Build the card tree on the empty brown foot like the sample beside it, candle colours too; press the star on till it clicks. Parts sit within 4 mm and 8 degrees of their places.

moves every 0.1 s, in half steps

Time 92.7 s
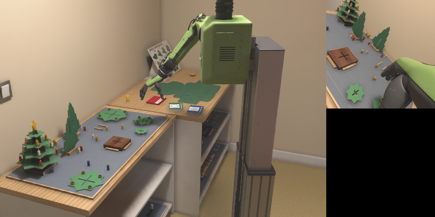C523 R486686726500600500400500502096t515488623i521606624m504606625r487607622e553582711

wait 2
Ri501500500r500489501
Ri502500500m501500500r500458494
Rm502500500r502436467
Rm502500500r503447447
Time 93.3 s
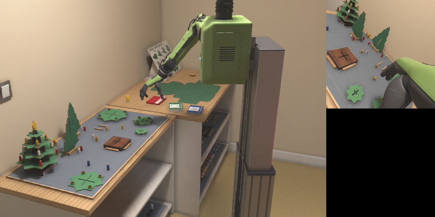C523 R486686726500600500400500502096t515488623i522605624m504606625r487580621e553582711

Ri501500500r502475456
Rr501495477
Rr500499493
Rt500501500i500499500m500499500r500500495
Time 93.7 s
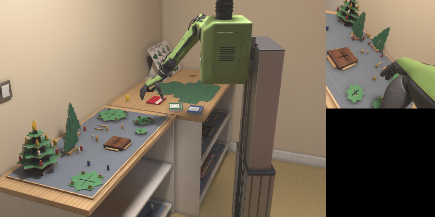C523 R486686726500600500400500502096t515488623i524605624m506606625r490539570e553582711

R502500503500502500500t500509501i500488501m500491500r500501496
R505502511498506501500t500511501i500485501m500488500
R511504524498516504500t500515501i500486500m500488500
R520508537494524506500t500512500i500489500m500488500
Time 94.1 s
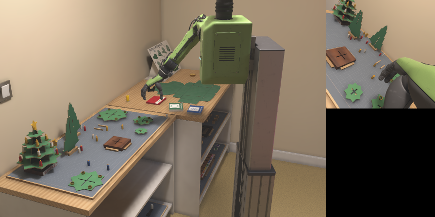C523 R486687728499600499400499508079t515499624i524591625m506595625r490540566e554583711

R527514549494532509500t500513500i500488500m500488500
R535518554494536509500t500514500i500487500m500488500
R539522553494538509500t500512500i500495500m500488500
R543524551493538507500t500504500i500495500m500495500
